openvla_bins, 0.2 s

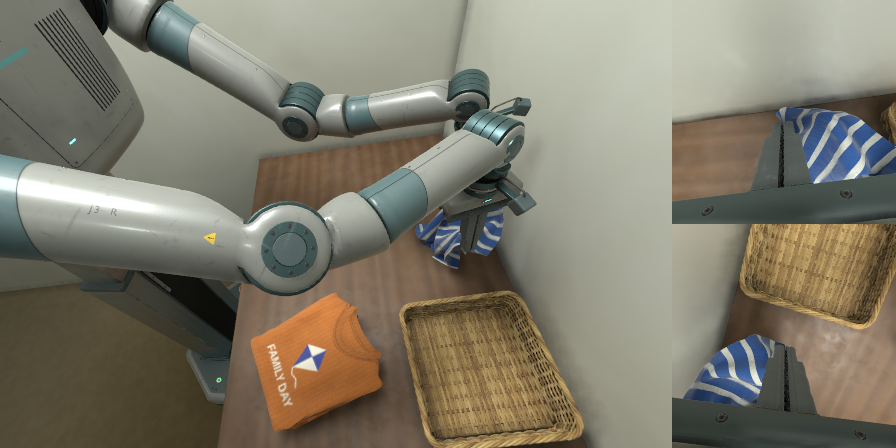R 280 41 633, 20 64 74, -96 29 1, 2. L 362 -97 724, 48 52 71, 6 78 -62, 2. Base. Camera 764, -12 -61 -79

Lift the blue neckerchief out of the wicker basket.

126 118 125 118 124 110 0 120 116 127 128 133 124 0 128 128 128
